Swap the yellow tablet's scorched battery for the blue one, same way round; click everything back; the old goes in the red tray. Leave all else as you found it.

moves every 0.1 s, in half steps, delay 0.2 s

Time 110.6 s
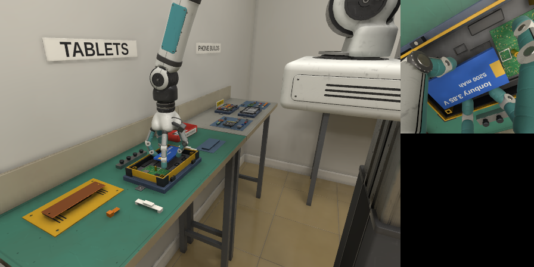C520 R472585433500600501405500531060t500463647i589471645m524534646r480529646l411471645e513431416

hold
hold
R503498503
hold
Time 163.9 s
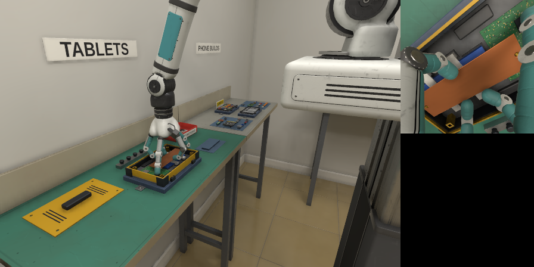C520 R470590433503600498411503545043t500468633i598468641m517523633r483522633l402468640e510436416

Rt500499502m501502500r499502500
Rt500498502m502502500
Rt500495506i501500499m503505504r497505503l499500499
Rt500493506i508498495m504506506r496506506l492497495
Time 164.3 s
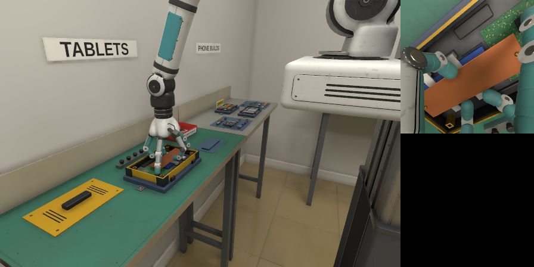C520 R471590433503600498411504545046t500467635i598468641m518524633r483524633l402468640e510436416

Rt500496503i511496492l489496492
Ri510497492l489496492
R506500500t500499499r499501501l493498494
Rt500500497i504499497l496499496
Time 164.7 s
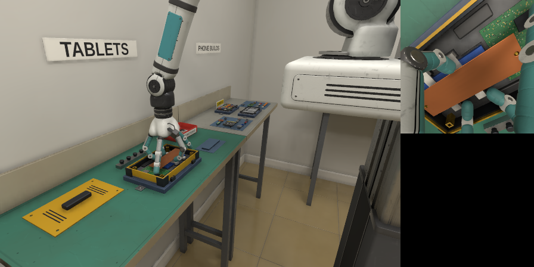C520 R470590433503600498411504545058t500463639i607465634m522530638r479530638l392465633e510436416

R503492500i506498494
R502478501t500500501i504499497l496499496
R500462500t500503500i503499497m498497496r502497496l496499496
R498448496t500508496m496494494r504494494
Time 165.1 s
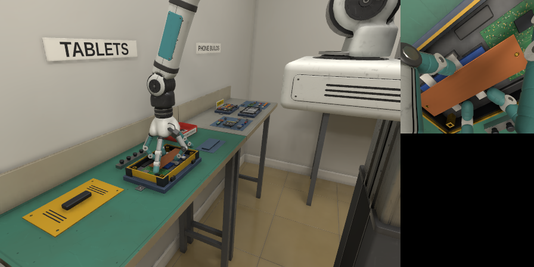C520 R471588432503600498411504545058t500463637i612464630m522530638r479530638l391465633e511434416

R482450482t500510495m494492495r505492495
R460464461t500501500i499500500m500500501r500500501
R442482442t500499500i495502505m499499499r501499499l499499499
R431492433502500501500t500496500i501500499m498497499r502497499l496498496
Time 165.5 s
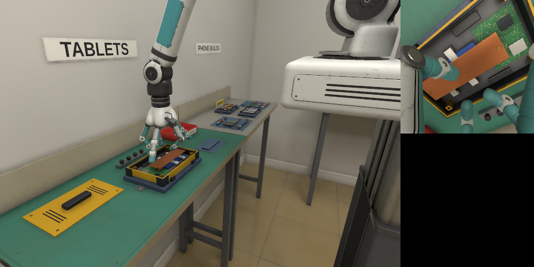C520 R466579428503600498411503545043t500471634i612464630m517524634r482524634l392465633e513429412

R428498430500500503500t500501498m499499498r501499498
R428498430t500503498m498497499r502497499
R429498429
R428498430500502503500t500503500
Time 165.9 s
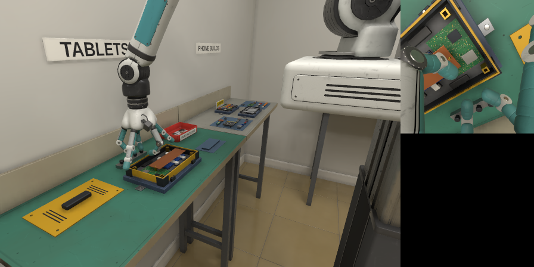C520 R450579414502600499411503545042t500470633i610465632m516523633r483523633l391464632e508433402

R428498430
R429498429500500503500t500502500i503499497
R429498429500500503500t500503499i501499499m499498499r502498499l499500499
R429500432t500501500i504498496m500500501r500500501l496499496
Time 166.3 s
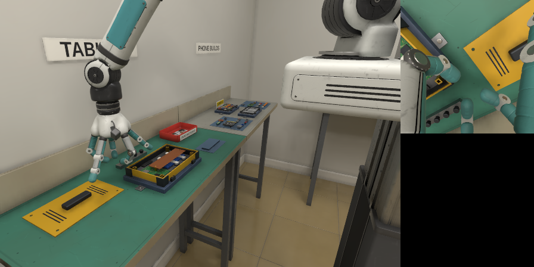C520 R434579398501600500411501546037t500473633i609465633m515521632r485521632l390464632e502441393

R434508436i504499496r500501500l496499496
R442522442500500503500i504499496m500501501l496499496
R457530458
R479530479i502499498
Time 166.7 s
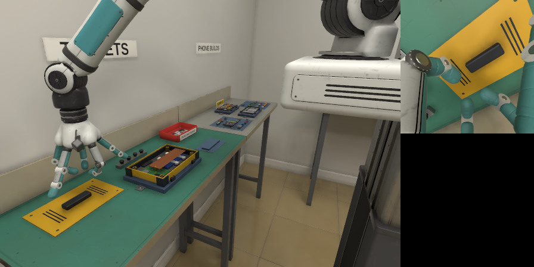C520 R419581384501600500411501546036t500474632i610465632m515521633r485521632l390464632e497453385

R494522495
hold
R503500500i504499496
hold
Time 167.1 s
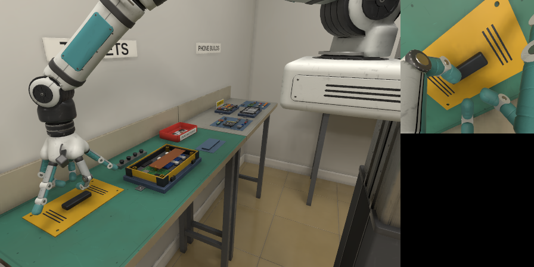C520 R416586382500600500411500546036t500474632i610464632m515521633r485521632l391464632e496459384

hold
R504506501
R504518501
R504528501
R503534500
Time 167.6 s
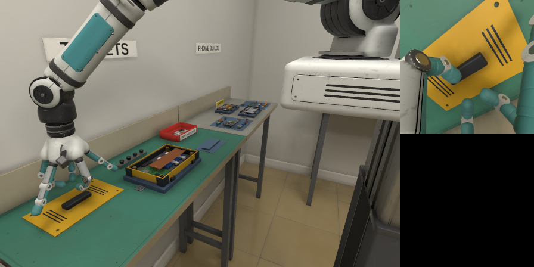C520 R416588381500600500411500546036t500474632i610464631m515521633r485521632l391464632e495461384

R503532500
R503524500
R503514500
R504510501t500502500i502499498m499498499r500499500
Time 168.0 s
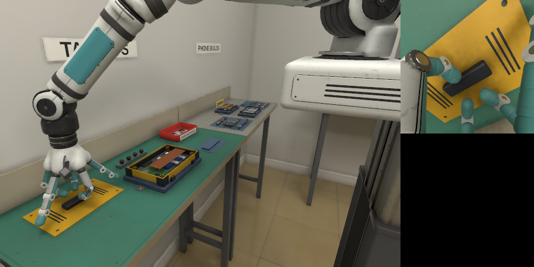C520 R416595381500600500411500546036t500474632i610464631m515521633r485521632l391464632e494466384

R504508501t500505500m497495499r502496500
R502504501
Rt500504500m497496500r503496500
Rt500504500i502499498m497496500r503496500
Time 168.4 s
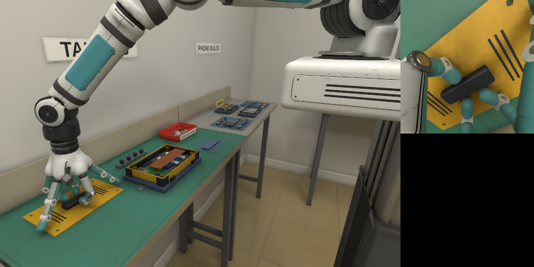C520 R416597381500600500411500546030t500477633i611464631m513518632r486519632l391464632e494468384

Rt500499500m501500500r503496500
Rt500500499m500499500r501500500
Rt500504497i500500499m498497497r501498497l498499498
Rt500508495i497501503m496495496r502496496l501500501
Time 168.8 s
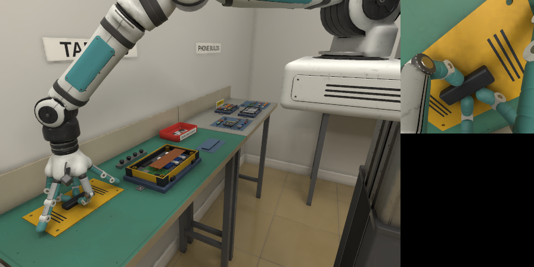C520 R416597381500600500411500546026t500478633i612463630m512517633r489516633l391464632e494468384

Rt500509495i494502505m495493495r503494496l504501503
Ri493502505l506502505
R503494500i494502505l506502505
R504482501i494502504m497493496r503494496l506502505
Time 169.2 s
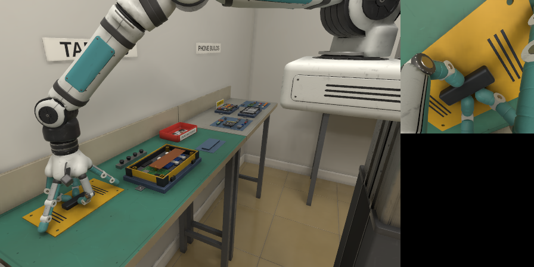C520 R416598381500600500411500546023t500480632i604466636m510516632r489516632l395466636e494468384

R504464501i494502504l504502503
R506436505
R512416510i494502504m498492495
R532426527i494502504l503501502
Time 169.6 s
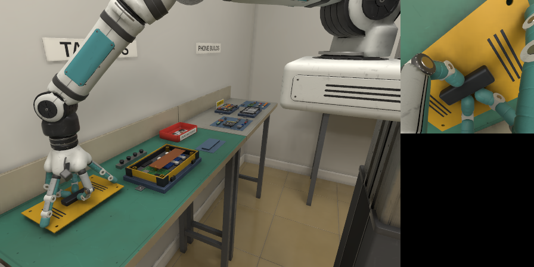C520 R416591381500600500411500546023t500480633i600467639m510516633r489516632l398467638e495462384

R552454544
R569480561i495502503l504501503
R579492570
R585498576
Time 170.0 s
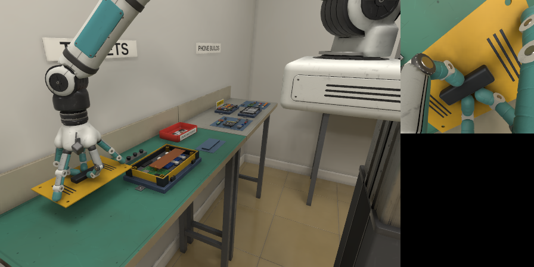C520 R428580392499600500411500546023t500480633i597468641m510516633r489516632l399467639e500446388

R587498574t500508494i496501502r502494496l502500501
R587498574
R585496576
R585496576i495502503m499492495
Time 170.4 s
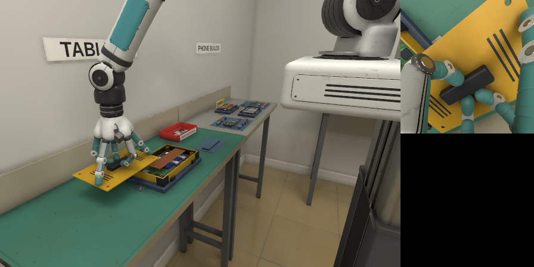C520 R446580408499600500411500546023t500479633i597468642m510516633r489516632l401468640e505436397

R585498573
R582502570501498498500
R573508565
R550516546t500509493r501493496
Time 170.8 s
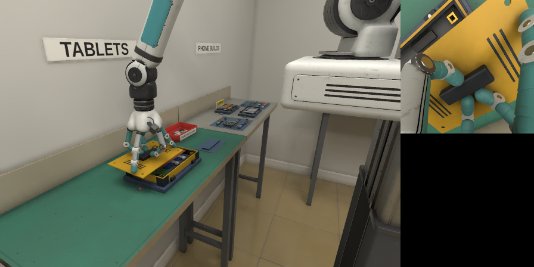C520 R464581423500600500411500545023t500479633i596469642m510516633r489516632l401468641e511429407

R529520522
R512512508500500500500
hold
hold
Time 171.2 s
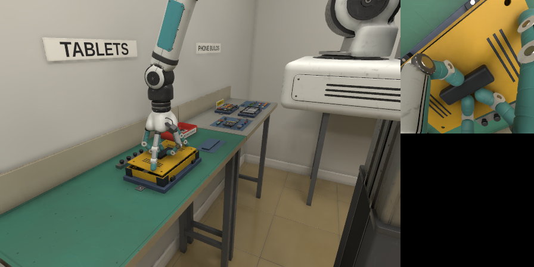C520 R469584428500600500411500545023t500479633i596469642m510516632r489516632l401468641e512430412

R502502501497500495500m500491496r500493497
R499506502493500489500
R499508502495500490500
R502508501
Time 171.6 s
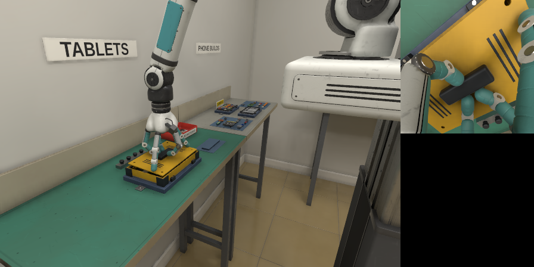C520 R469585428505600497411506545023t500479633i596469642m510516633r489516632l401468641e511432413

R504506501498500499500
R504504501
R502502501
R502502501
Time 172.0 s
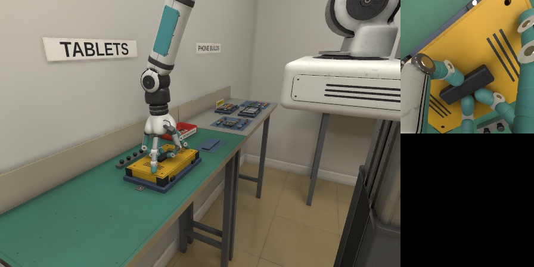C520 R469587428506600496411507545023t500479633i596469642m510516633r489516632l401467641e510434413

hold
R503500500
Rm501491496r499493497
hold
Rt500507495i497501501m500495497r500495498
Rt500503498i499500501m500498499r500498499
Rt500499500i500500501m500501500r500501500
Rr499501500
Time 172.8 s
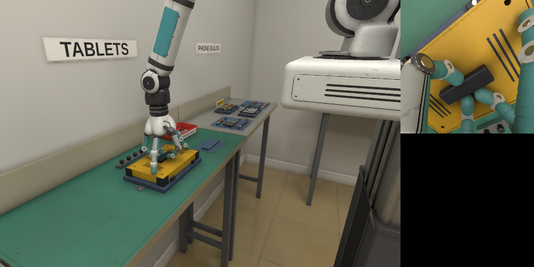C520 R469587427506600496411507545023t500479634i596468642m510516633r489516632l402467641e510434413

Ri501500499m501501500
Rt500499499m501501500r499501500
Rt500497499m502503500r498503500l499500500
Rt500495499i502499498m504505500r497504500l498499499
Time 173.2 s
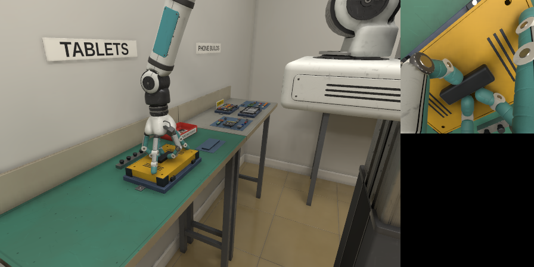C520 R469587428506600496411507545027t500477633i597468641m511517633r488517632l402468641e510434413

Rt500497500i506498496m504504500l492498494
Rt500499500i507498495l487496489
Ri513496490r499501500l487497489
R502488501l494499495
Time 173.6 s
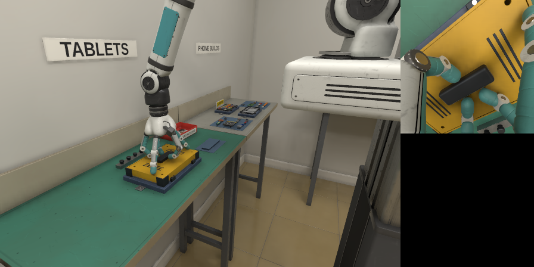C520 R469587427506600496411507545036t500473633i602467638m515521633r486520632l396466637e510435413

R502476501l496499496
R502458501i503499497l496498496
R500446500l495498495
R486450504
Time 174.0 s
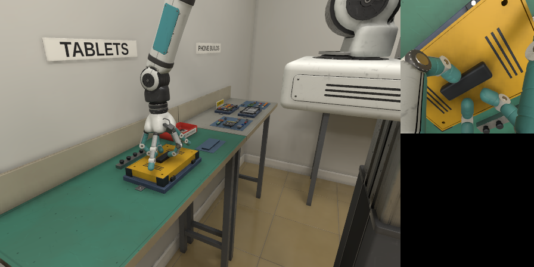C520 R469583427506600496411507545036t500473633i612463630m515521633r485521632l392465634e512431413

R472464505l497499498
R469480505
R476492503l496499496
R490498502l497499497
